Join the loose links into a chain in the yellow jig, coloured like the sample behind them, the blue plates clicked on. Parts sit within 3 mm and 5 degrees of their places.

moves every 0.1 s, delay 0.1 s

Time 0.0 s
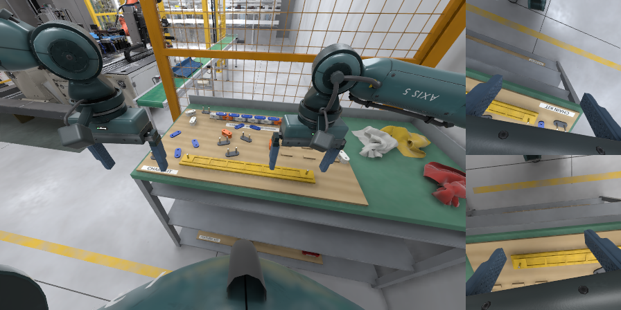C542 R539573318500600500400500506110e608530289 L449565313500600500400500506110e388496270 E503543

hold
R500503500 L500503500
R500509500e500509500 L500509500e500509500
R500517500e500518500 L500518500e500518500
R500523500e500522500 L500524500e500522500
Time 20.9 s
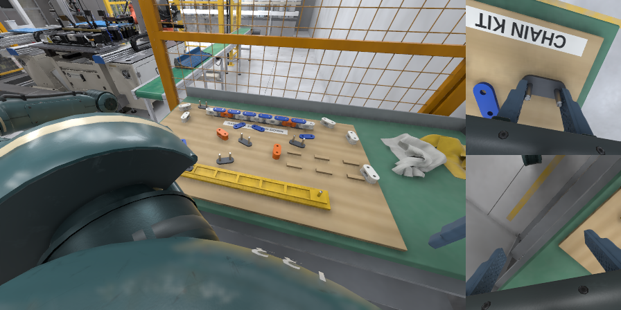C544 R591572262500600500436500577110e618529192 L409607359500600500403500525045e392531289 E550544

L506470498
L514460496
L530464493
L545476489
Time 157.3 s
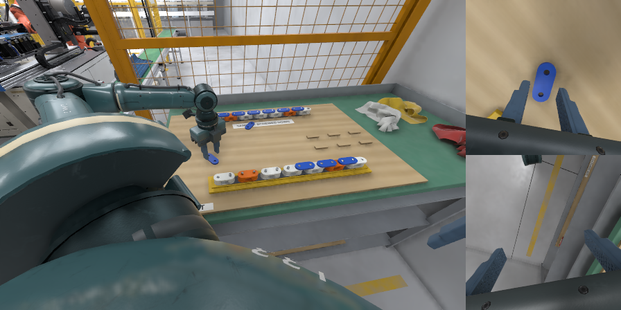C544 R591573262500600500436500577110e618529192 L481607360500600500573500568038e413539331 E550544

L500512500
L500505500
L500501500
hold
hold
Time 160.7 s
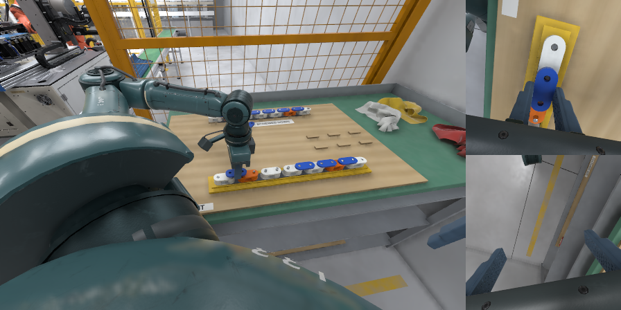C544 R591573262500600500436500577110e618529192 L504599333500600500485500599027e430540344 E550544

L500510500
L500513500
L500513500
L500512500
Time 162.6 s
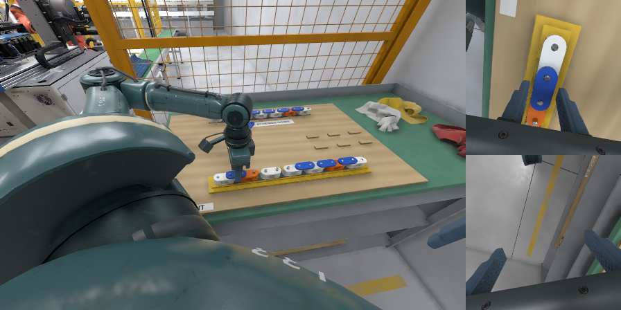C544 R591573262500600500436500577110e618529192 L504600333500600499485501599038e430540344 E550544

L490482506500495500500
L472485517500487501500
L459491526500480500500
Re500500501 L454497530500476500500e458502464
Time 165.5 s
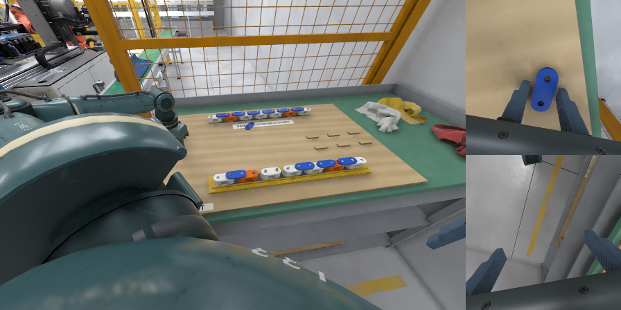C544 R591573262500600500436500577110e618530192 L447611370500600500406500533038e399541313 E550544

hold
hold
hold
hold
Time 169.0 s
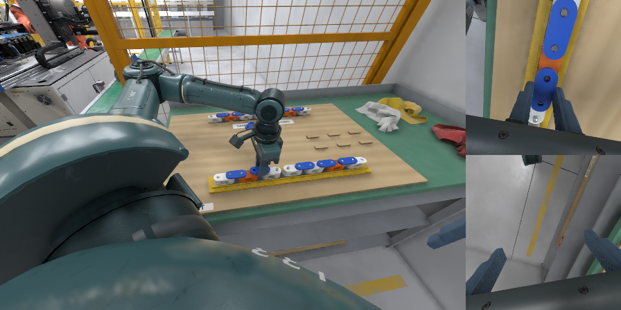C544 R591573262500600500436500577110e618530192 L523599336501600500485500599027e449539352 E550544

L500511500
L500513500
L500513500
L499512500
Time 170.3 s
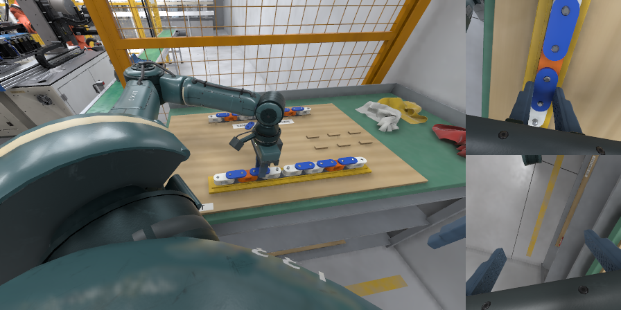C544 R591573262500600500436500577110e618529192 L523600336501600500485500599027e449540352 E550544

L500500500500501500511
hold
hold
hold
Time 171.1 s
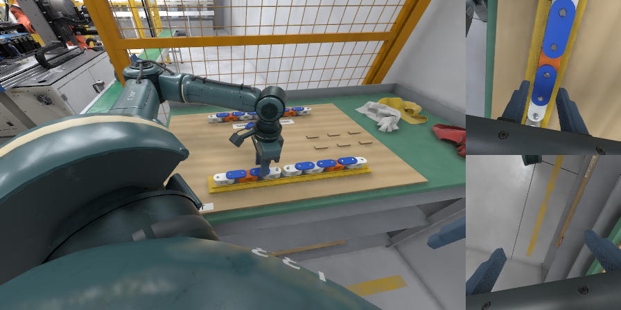C544 R591573262500600500436500577110e618530192 L523596336501600500485500599038e449539352 E550544

L500491548500487501500
L500497556500484501500
L499501557500483500500e502498500
L498502557501482500500e506497501
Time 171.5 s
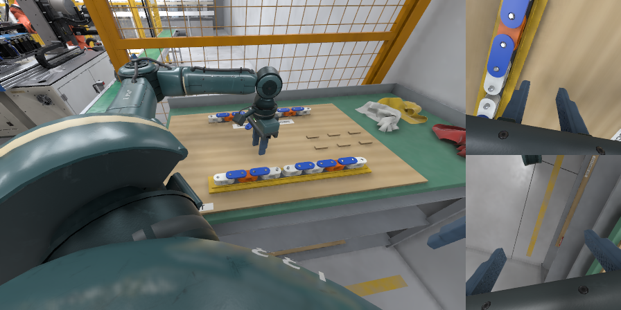C544 R591573262500600500436500577110e618530192 L522593357500600500464500593038e447538351 E550544

L499501557501481500500
L500501557501480500500
L499502558501480500500
L499502558501481500500
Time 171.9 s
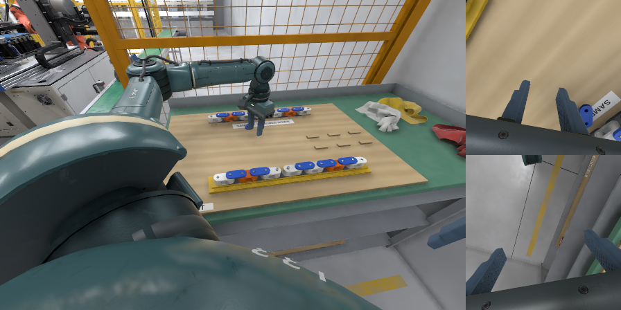C544 R591573262500600500436500577110e618530192 L522593382501600499439501579038e452538352 E550544

L499502556501483501500
L499503554501484501500
L500505547501486500500
L500508537502490500500
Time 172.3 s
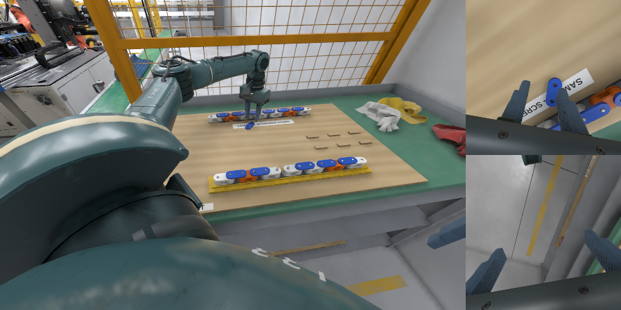C544 R591573262500600500436500577110e618529192 L522594406500600499421501561038e465538354 E550544

L500509526502493501500
L500510514501496501500
L500508505501498500500
L500504502
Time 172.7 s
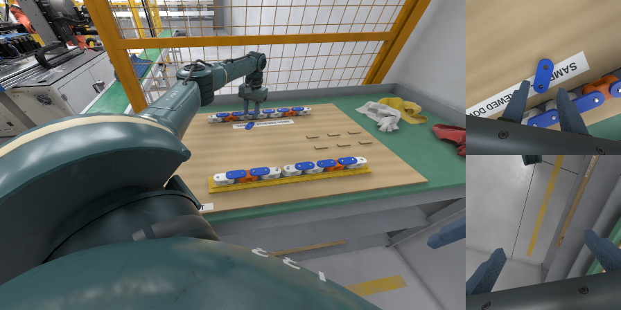C544 R591573262500600500436500577110e618529192 L521598415500600499415500553038e478540353 E550544

hold
hold
hold
hold
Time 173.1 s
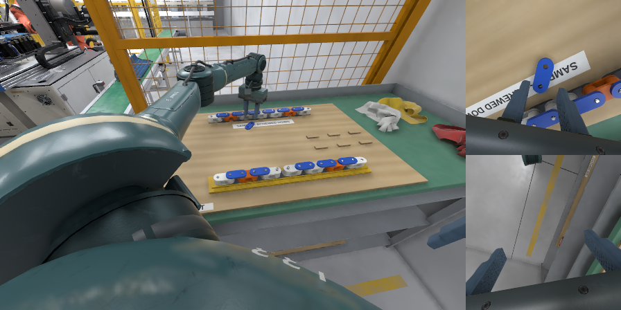C544 R591573262500600500436500577110e618529192 L521598415500600500415500553038e478541353 E550544

L500509499500501500500
L501518499
L501525500
L501526500
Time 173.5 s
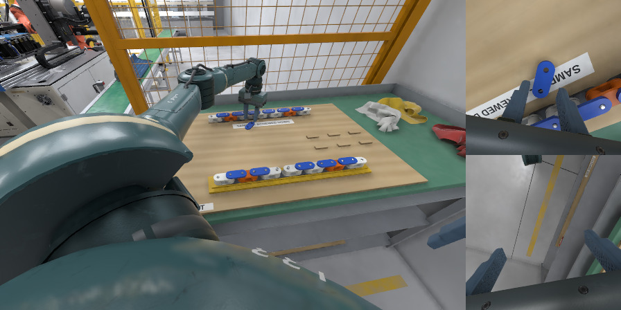C544 R591573262500600500436500577110e618530192 L522603415500600500416500554038e479543353 E550544

L500520499e502506499
L500512499
L500505500
hold
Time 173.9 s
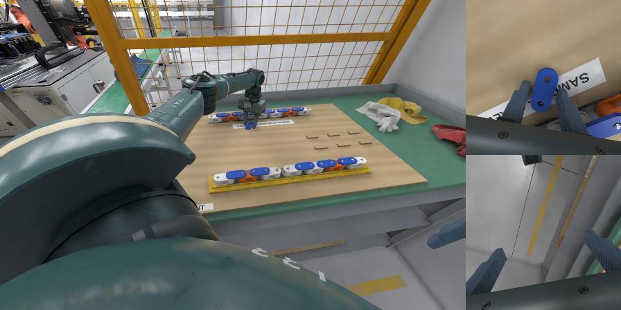C544 R591573262500600500436500577110e618530192 L522611415500600500415500553038e480546353 E550544

L500502500
hold
L500502500500500500462
hold
hold
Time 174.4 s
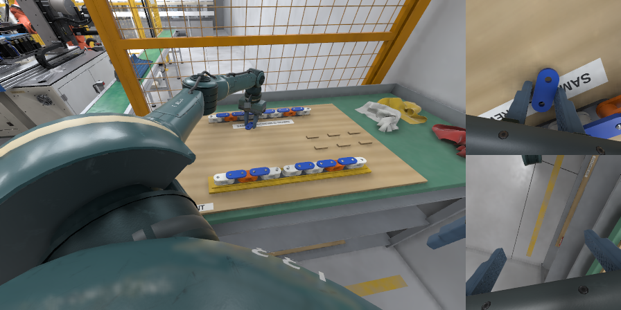C544 R591573262500600500436500577110e618530192 L522611415501600500416501554028e480546353 E550544

hold
L498501501
L498494501
L499484500500501500500
L503468491500506500500
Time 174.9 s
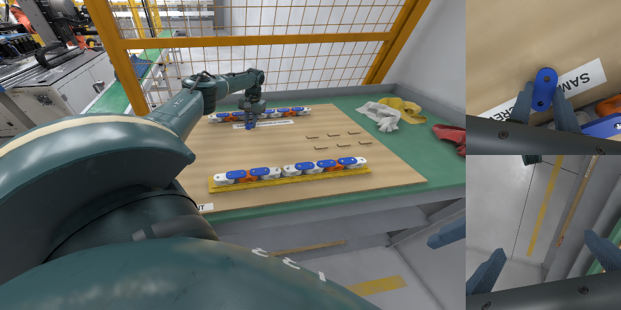C544 R591573262500600500436500577110e618530192 L522610415500600500415500553027e480546353 E550544

L506459481500511500500
L509468466500513500500
Re500500500 L511482453499515500500e469489500
L514492445499517500500e473493499
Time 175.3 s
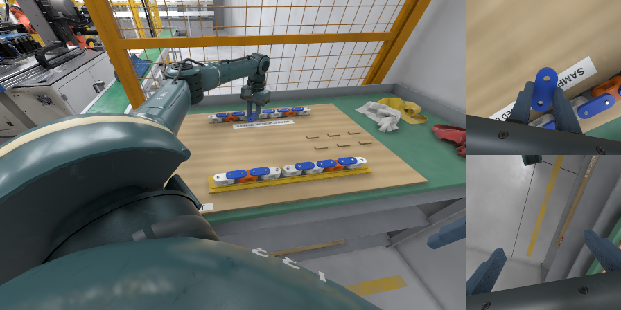C544 R591573262500600500436500577110e618530192 L524596407501600501424500565027e469540354 E550544

L515497441499518500500e481497499
L515499441499518500500e488498499
L515500441498519500500
L516500440498519500500
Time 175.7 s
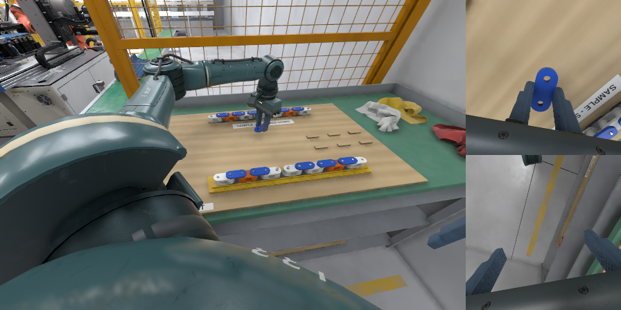C544 R591573262500600500436500577110e618529192 L530593382501600501444499583027e460537354 E550544

L516500441499519500500
L515500442499518500500
L514500443499516500500
L512502452499512500500e515499501
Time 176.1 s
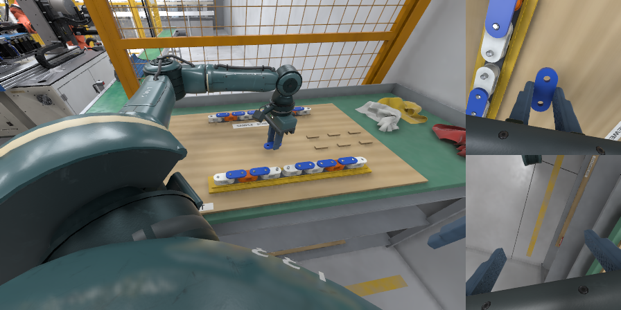C544 R591573262500600500436500577110e618529192 L537593356501600501469500595027e461537354 E550544

L510505462499509501500e515499501
L507508476499506500500e511499500
L504509488500504500500e507501500
L501505496e503502500
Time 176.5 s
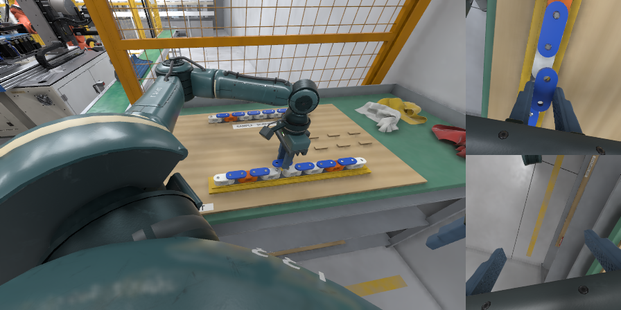C544 R591573262500600500436500577110e618530192 L541595340500600500484500599027e467538354 E550544

hold
hold
hold
L501502500
L501503499
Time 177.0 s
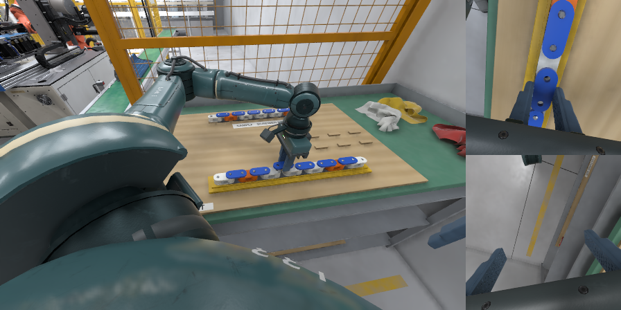C544 R591572262500600500436500577110e618529192 L541596339500600500485500599027e468538354 E550544

L501505499
L500508500
L500510500
L499513500500500500500
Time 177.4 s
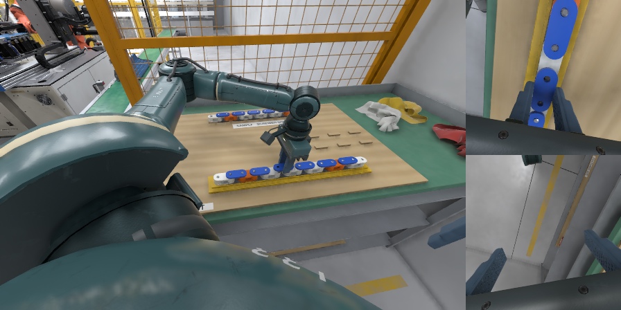C544 R591572262500600500436500577110e618529192 L542598338500600501485499599027e468538354 E550544

L499517500
L499519499
hold
hold
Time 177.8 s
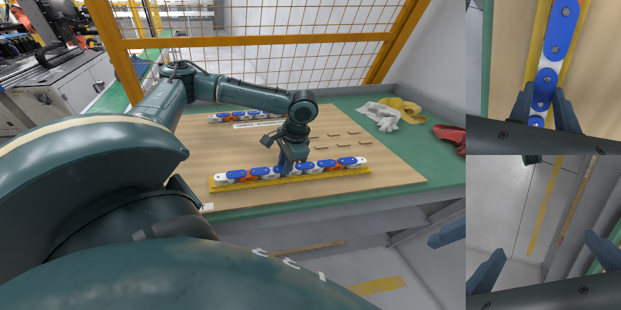C543 R591573262500600501436500577110e618529192 L542600339500600501485499599027e469539355 E550544

L500507500
L500502500
L500499500
L500497500
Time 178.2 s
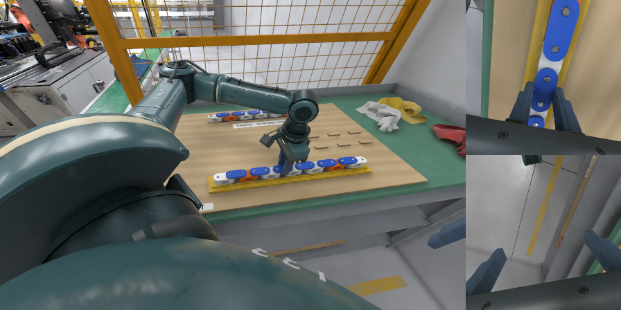C544 R591572262500600500436500577110e618529192 L541600338500600501485499599027e468539354 E550544

hold
L500499500
hold
hold
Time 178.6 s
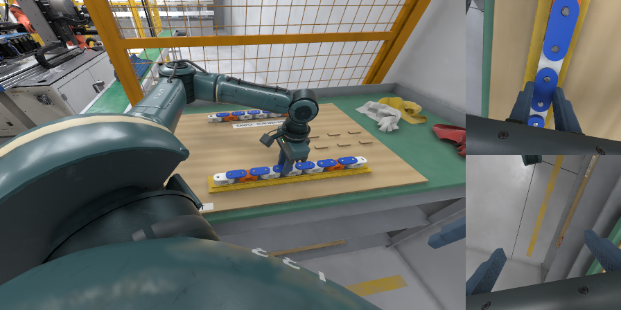C544 R591572262500600500436500577110e618529192 L541600338500600501485499599027e468539354 E550544

L500499500500500500540
L500499500500500500540
L500500500500500500540
hold
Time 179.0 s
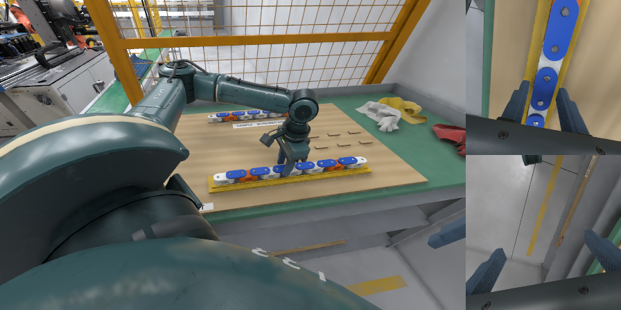C544 R591572262500600500436500577110e618529192 L541599338500600501485499599043e468539354 E550544

hold
hold
hold
hold
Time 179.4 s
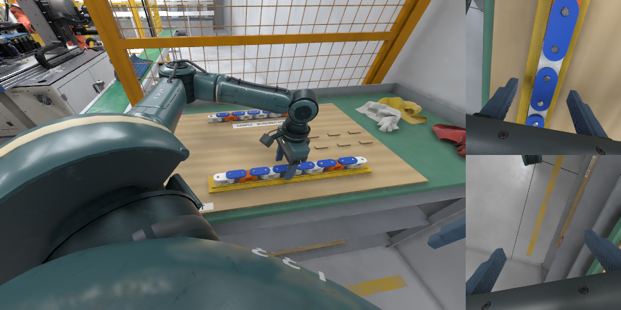C544 R591572262500600500436500577110e618529192 L541600338500600501485499599069e468539354 E550544

L500498500
L500491500
L500483500500503500500
L497477500500517500500
L494473501500533500500
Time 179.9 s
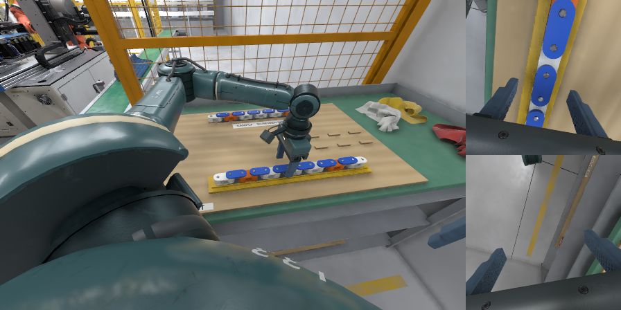C544 R591572262500600500436500577110e618529192 L541596338500600501487499599069e468538354 E550544

L493473502500542500500e494488499
L492473502500546501500
L492474502500547501500
L493476502500547501500
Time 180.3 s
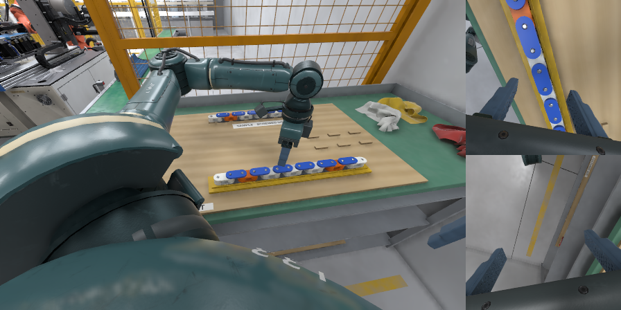C544 R591573262500600500436500577110e618529192 L538584339500600500544499590069e465534354 E550544

L493476502500545500500
L493477501500540500500
L493480501500533501500e496492499
L495484501500525501500
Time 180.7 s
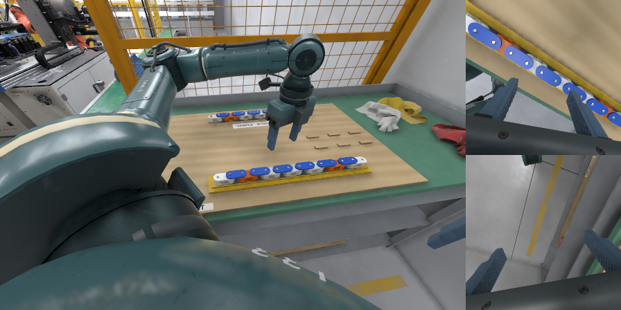C544 R591573262500600500436500577110e618529192 L535573339501600500590499543069e462532354 E550544

L497489501500516500500
L498493501500509500500
L499497500500504500500
hold
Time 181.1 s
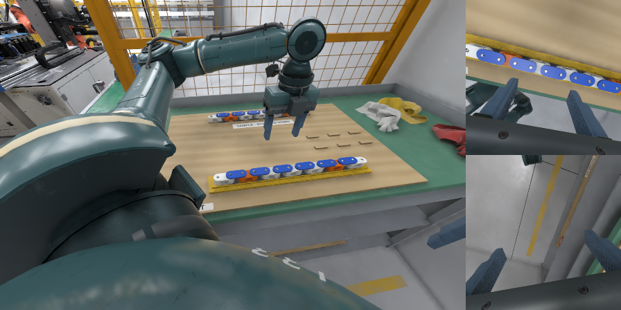C544 R591573262500600500436500577110e618529192 L533568340500600500599500516069e461530353 E550544

hold
hold
hold
hold
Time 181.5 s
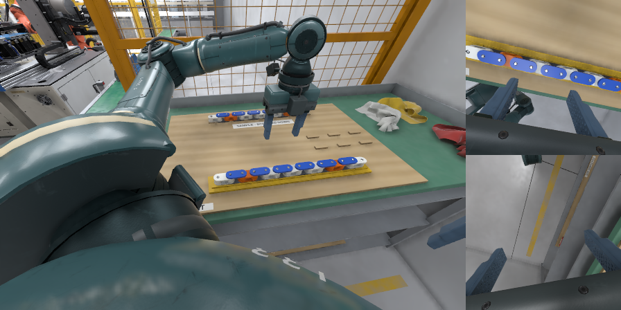C544 R591573262500600500436500577110e618529192 L533568340500600500599500515069e461530353 E550544

hold
hold
hold
hold
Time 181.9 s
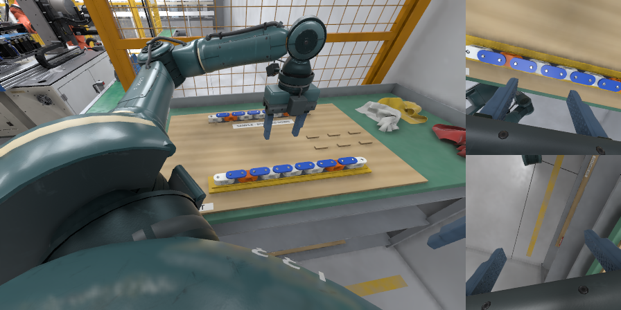C544 R591573262500600500436500577110e618529192 L533568340500600500599500516069e461530353 E550544

done
